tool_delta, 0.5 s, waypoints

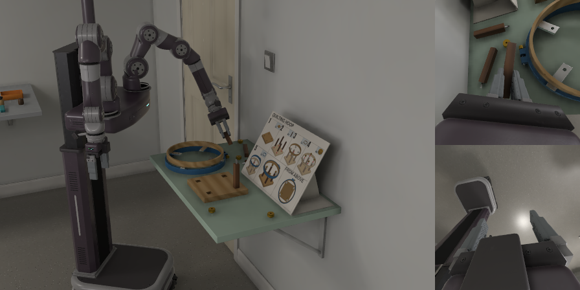R -449 821 1812, 0 100 0, -21 0 -98, 94. L 34 890 2369, 36 73 -57, -93 33 -16, 19. Base. Camera 972, 0 37 93, 100 1 0

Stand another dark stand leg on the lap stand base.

R500500500500500500500 L573513501513500567481 B500500500
